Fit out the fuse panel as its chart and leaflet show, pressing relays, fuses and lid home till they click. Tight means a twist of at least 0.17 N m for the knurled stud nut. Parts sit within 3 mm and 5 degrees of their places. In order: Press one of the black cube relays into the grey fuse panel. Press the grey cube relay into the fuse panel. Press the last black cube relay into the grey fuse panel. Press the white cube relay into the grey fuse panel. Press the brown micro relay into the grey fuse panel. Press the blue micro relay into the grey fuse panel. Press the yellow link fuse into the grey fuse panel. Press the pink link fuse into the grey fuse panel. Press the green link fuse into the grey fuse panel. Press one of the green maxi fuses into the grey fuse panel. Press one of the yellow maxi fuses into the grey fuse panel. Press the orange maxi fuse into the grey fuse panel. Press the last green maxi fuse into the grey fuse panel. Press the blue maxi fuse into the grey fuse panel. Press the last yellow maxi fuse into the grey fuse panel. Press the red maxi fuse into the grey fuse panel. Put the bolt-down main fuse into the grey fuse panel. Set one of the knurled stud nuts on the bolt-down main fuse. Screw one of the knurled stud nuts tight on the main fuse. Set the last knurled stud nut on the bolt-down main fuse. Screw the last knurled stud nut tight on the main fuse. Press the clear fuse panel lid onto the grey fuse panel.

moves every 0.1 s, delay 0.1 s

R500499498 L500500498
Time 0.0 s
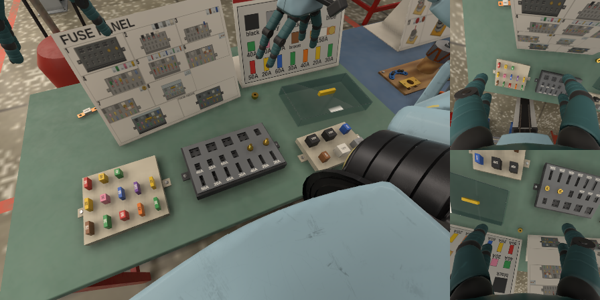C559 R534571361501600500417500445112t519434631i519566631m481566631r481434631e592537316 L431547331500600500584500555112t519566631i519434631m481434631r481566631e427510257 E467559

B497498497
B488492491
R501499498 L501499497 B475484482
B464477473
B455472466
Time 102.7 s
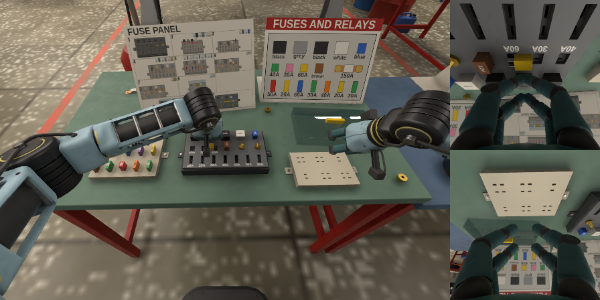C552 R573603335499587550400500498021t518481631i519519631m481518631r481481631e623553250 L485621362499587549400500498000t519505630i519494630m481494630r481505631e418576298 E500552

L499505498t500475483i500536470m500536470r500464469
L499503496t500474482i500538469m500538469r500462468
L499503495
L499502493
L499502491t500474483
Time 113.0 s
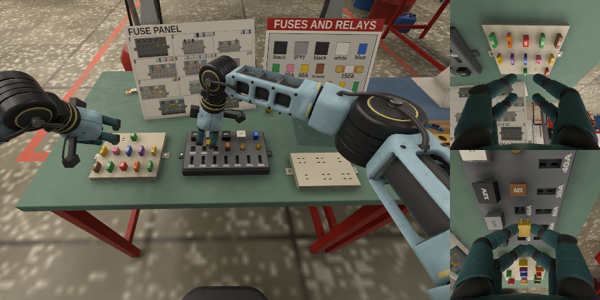C552 R482616349479598499502499400013t518485630i519514630m481506627r481494627e556558304 L421597339499587550400500498024t519520631i519480631m481480631r481520631e372557253 E500552

hold
Rt500511497i500482492m500514504r500486504
Rm500517505r500483505
Rm500517505r500483505
Rt500511496m500517504r500483504
Rm500518502r500482502
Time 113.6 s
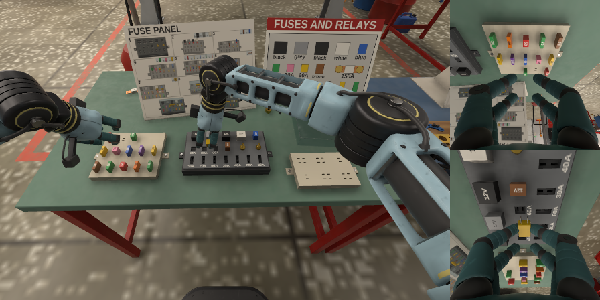C552 R482616349479598499502499400013t518485631i519514630m481521632r481479632e556558304 L421597339499587550400500498024t519520631i519480631m481480631r481520631e372557253 E500552

Rm500518501r500482501
Rm500518500r500482500
Rm500517499r500483499
Rm500513499r500487499
hold
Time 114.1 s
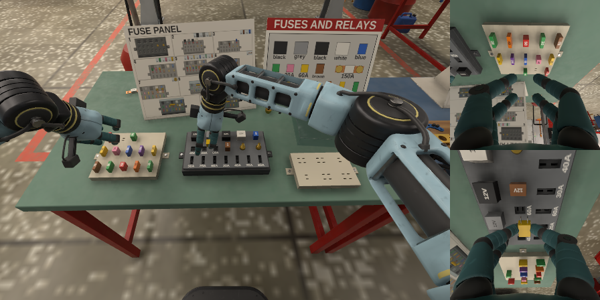C552 R482616349479598499502499400013t518485631i519514630m481546633r481454633e556558304 L421597339499587550400500498024t519520631i519480631m481480631r481520631e372557253 E500552

hold
hold
R496496489496497505500
R491492479492495511500
R487485470488493516500
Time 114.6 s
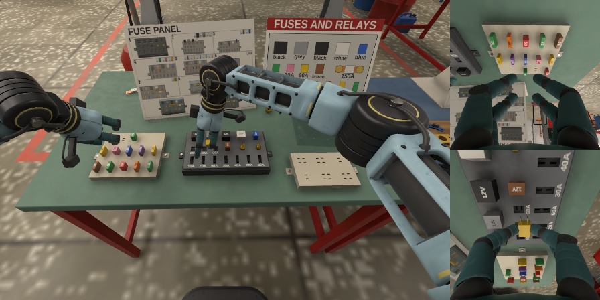C552 R481615347475597495504496400013t518485631i519514630m481551633r481449633e557559304 L421597339499587550400500498024t519520631i519480631m481480631r481520631e372557253 E500552

R485480465486492520500
R485472462485491524500
R485467461485491527500
R488463462485492530500
R491463463485493532500
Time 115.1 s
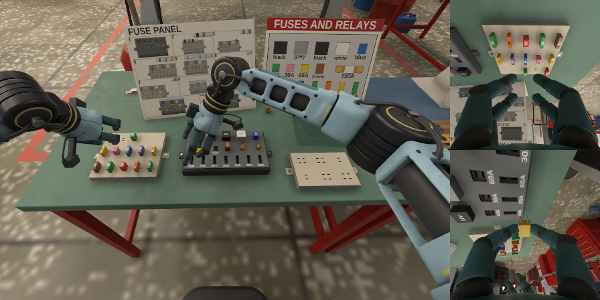C552 R474605332449582474519481404013t518485631i519514630m481551633r481449633e566564303 L421597339499587550400500498024t519520631i519480631m481480631r481520631e372557253 E500552

R496466466486495534500
R501471470488498536500
R508473476490500536500
R514474481492503536500
R521474486494505535500
